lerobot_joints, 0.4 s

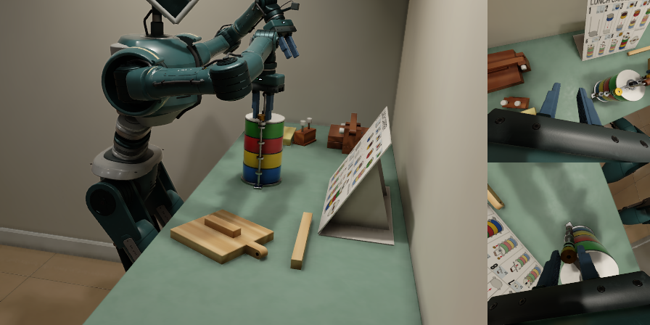R joints 99 25 -79 111 -77 101 -163, 363 -49 226, 1 -1 -100, -95 32 -1, 30. L joints 117 79 -75 121 -74 87 18, 399 285 362, 52 -30 -80, -50 -87 0, 30. Torso joints 389. Base. Camera 602 -1523 590, -18 93 -32, 98 20 4
{"right_j1.pos": 99.4, "right_j2.pos": 24.8, "right_j3.pos": -79.2, "right_j4.pos": 111.3, "right_j5.pos": -76.9, "right_j6.pos": 100.9, "right_j7.pos": -162.7, "right_grip.pos": 27, "left_j1.pos": 116.8, "left_j2.pos": 78.8, "left_j3.pos": -75.2, "left_j4.pos": 120.5, "left_j5.pos": -73.7, "left_j6.pos": 86.7, "left_j7.pos": 17.5, "left_grip.pos": 27, "t1.pos": 389.3, "forward.pos": 0.0, "left.pos": 0.0, "turn_left.pos": 0.0}

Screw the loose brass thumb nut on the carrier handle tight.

{"right_j1.pos": 99.3, "right_j2.pos": 24.8, "right_j3.pos": -79.1, "right_j4.pos": 111.2, "right_j5.pos": -76.8, "right_j6.pos": 101.0, "right_j7.pos": -163.6, "right_grip.pos": 15, "left_j1.pos": 116.8, "left_j2.pos": 78.8, "left_j3.pos": -75.2, "left_j4.pos": 120.5, "left_j5.pos": -73.7, "left_j6.pos": 86.7, "left_j7.pos": 17.5, "left_grip.pos": 27, "t1.pos": 389.3, "forward.pos": 0.0, "left.pos": -0.1, "turn_left.pos": 0.0}
